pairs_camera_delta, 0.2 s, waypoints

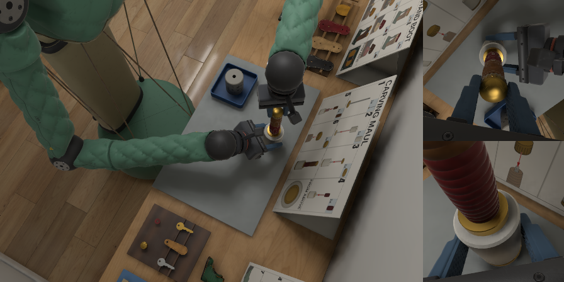R 191 -16 1236, 79 -13 60, 40 84 -35, 59. L 179 -79 1072, 8 36 93, -99 9 5, 31. Camera 1213, -8 -36 -93

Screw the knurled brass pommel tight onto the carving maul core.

R: position x=+0 y=+0 z=+0 rotation rx=+0.0 ry=+0.0 rz=-0.1 grip=-10 | L: position x=+1 y=+1 z=+2 rotation rx=+2.2 ry=+10.2 rz=+26.5 grip=-31
